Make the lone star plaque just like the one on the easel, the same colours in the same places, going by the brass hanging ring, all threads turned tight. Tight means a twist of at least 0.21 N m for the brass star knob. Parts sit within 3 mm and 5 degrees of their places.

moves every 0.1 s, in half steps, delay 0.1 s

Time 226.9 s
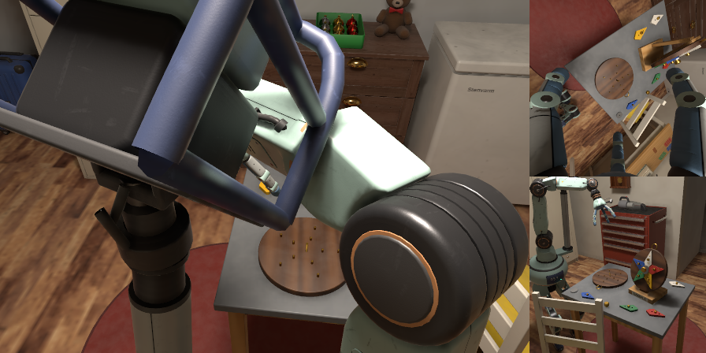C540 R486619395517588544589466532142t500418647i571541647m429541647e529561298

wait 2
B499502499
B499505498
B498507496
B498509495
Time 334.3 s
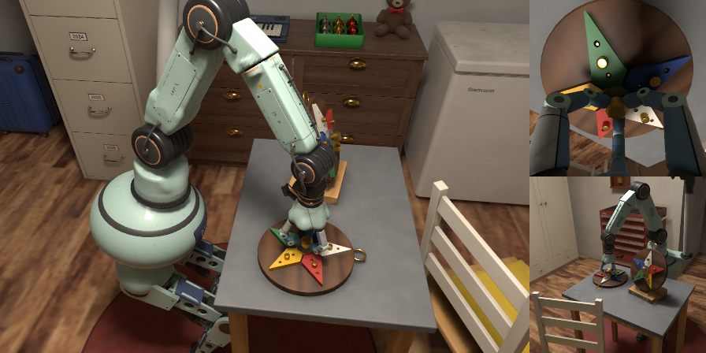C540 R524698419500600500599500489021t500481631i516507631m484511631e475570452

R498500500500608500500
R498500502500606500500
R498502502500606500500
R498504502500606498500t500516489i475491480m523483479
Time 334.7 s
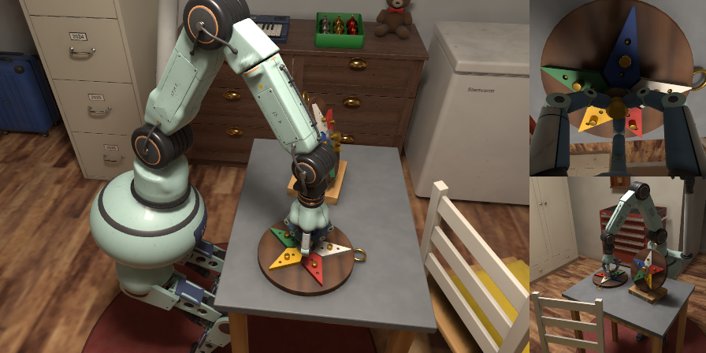C540 R524698419499600499568500426021t500481631i516507631m484511631e476570452

R498506502500608498500
R498506502502604500500
R496506503502594500500
R496506503500584500500
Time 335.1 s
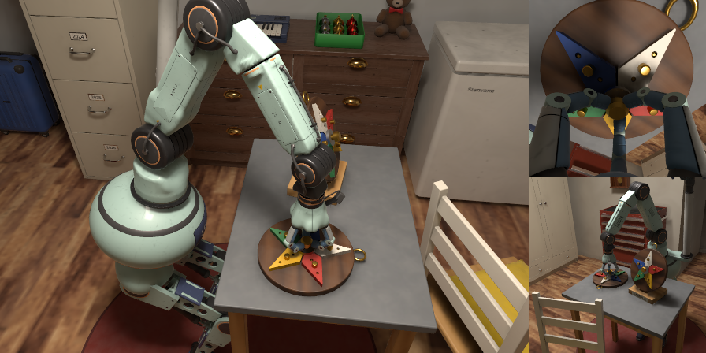C540 R524698418500600500496500400021t500481630i516507631m485512631e476570452

R499506504500570500500i474493480m521481479
R499504504500558500500
R498504502500546500500t500515490i472496480m520479480
R499504504500530500500
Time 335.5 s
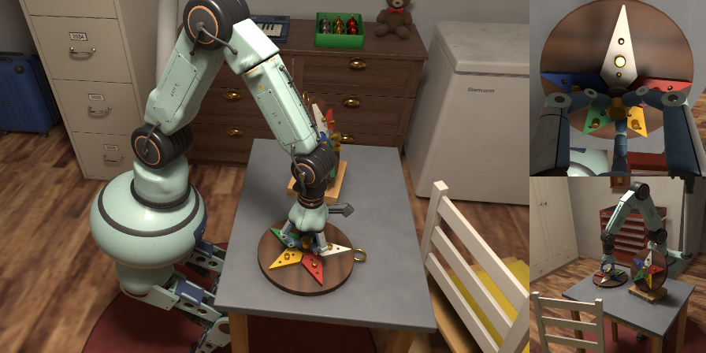C540 R524698418500600499449499414021t500482630i517505630m487514630e476570452

R497504505500516500500
Ri472497481m519478481
Ri472498481m519477480
hold
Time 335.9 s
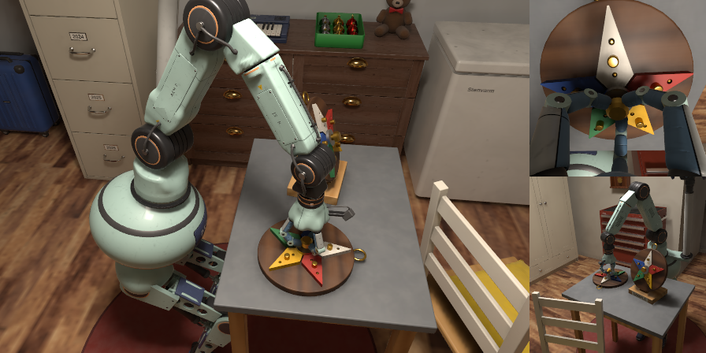C540 R524698418500600499440499420021t500482630i517505630m487514630e476570452

R499504504502510500500
R499504504502526500500i471499480m518477480
R497504505500538502500
R497504505500542502500
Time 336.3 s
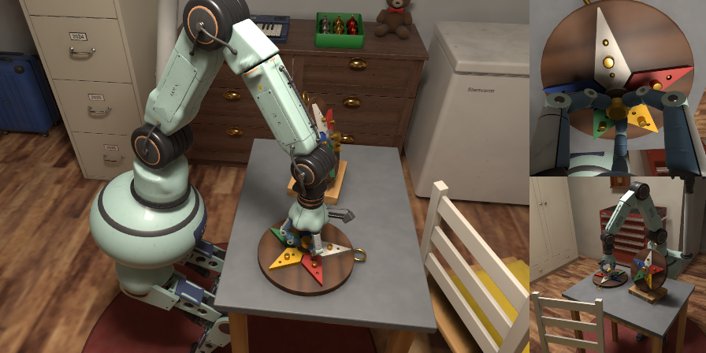C540 R524698418500600500431500428021t500482630i517505630m486514630e476570452

R497504505500534500500m518476480
hold
R499504504500506500500i470501480m517475480
hold
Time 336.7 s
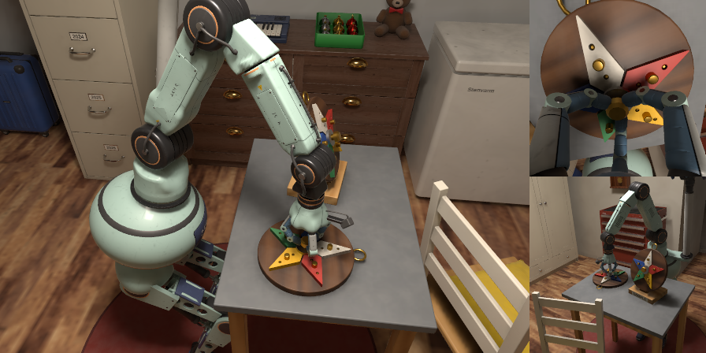C540 R524698418500600500419500441021t500482630i517505630m486514630e476570452

hold
R497504505500490500500t500508495i483497490m511486491
R497504505500480500500t500501500i499499500m501500500
R497504505500480502500t500498500i501501500m499501500
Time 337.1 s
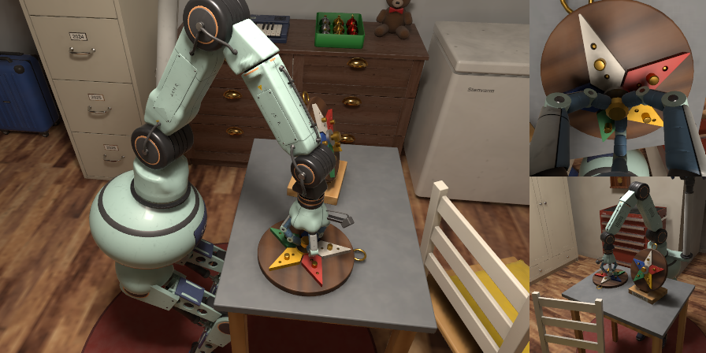C540 R524698418500600500422500437022t500481630i517505631m486514630e476570452

R499500504500484502500t500496500i503502500m497502500
R499494504t500492501i506505500m493502500
R498484502t500492501i506507500m491501501
R498468502500498498500t500495502i505508501m493499502
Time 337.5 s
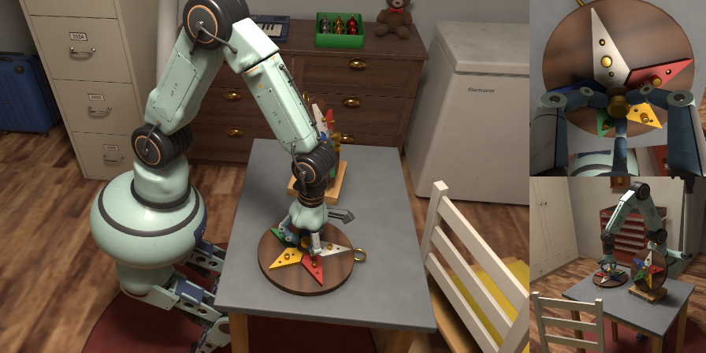C540 R524697419499600500428499431033t500475631i523509631m482516631e475570452

R496452503497498496500i501504501
R487434506495500493500
R480420511494500487500
R470410515491498481500m500499500
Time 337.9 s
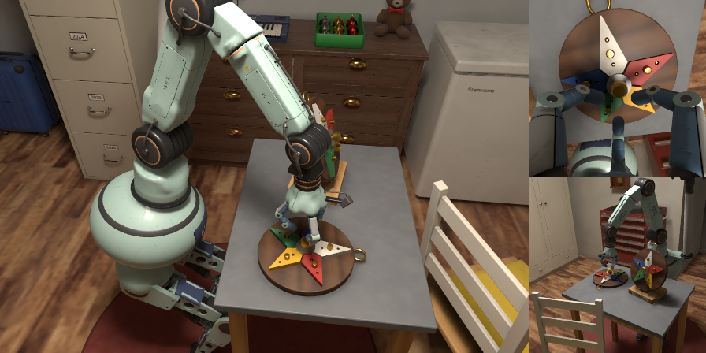C540 R522685420504600497428501430041t500472633i525514632m476515632e467566457

R462406518486498476500
R463414520486500476500
R469424519489500480500
R478446512492500485500
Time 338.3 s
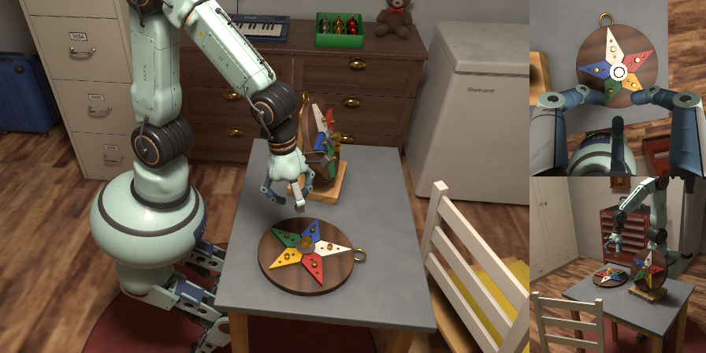C540 R515665424522597488430507429041t500472633i525514632m476514632e443559472

R487468506494500491500
R494484503
hold
hold
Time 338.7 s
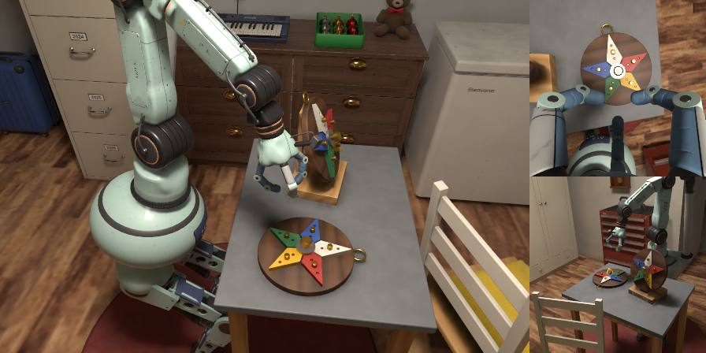C540 R513658425528595484430509429041t500472633i525514632m476514632e431559479

hold
hold
hold
hold
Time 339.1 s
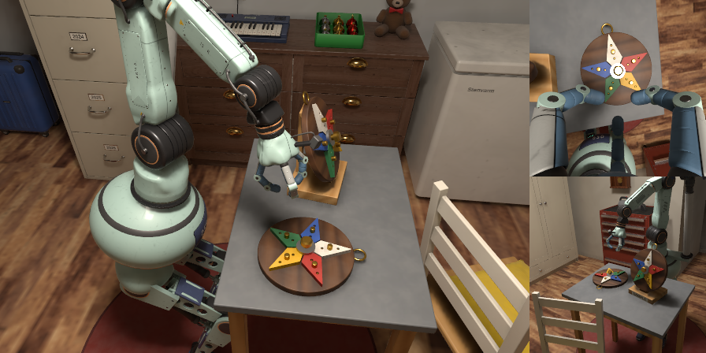C540 R513659425528595484430509429041t500472633i525514632m476514632e431559479

hold
hold
hold
hold
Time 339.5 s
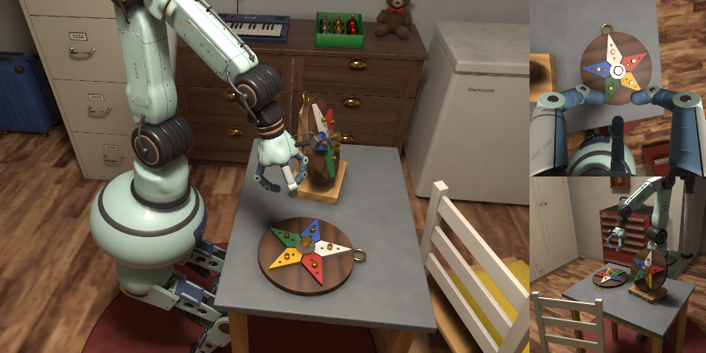C540 R513659425528595484430509429041t500472633i525514632m476514632e431559479

done
